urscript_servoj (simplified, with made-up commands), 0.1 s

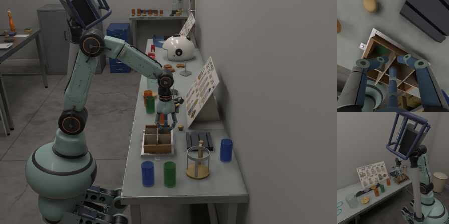R joints 1 1 112 3 54 91, 401 0 80, 0 3 -100, -6 -100 -3, 24, tips 0 -20 146, 17 10 147, -17 10 147. Torso joints 88. Base. Camera 291 -1430 878, 8 89 -45, 100 -9 -1
servoj([0.0203, 0.0194, 1.9558, 0.0450, 0.9426, 1.5816])
rq_move(212)
set_thumb([0.000, -0.020, 0.146])
set_index([0.017, 0.010, 0.147])
set_middle([-0.017, 0.010, 0.147])
set_torso([0.088])
set_base([0.000, 0.000, 0.0000])

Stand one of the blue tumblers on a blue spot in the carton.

servoj([0.0205, -0.0014, 1.9284, 0.0435, 0.9924, 1.5842])
rq_move(213)
set_index([0.018, 0.010, 0.147])
set_middle([-0.017, 0.010, 0.146])
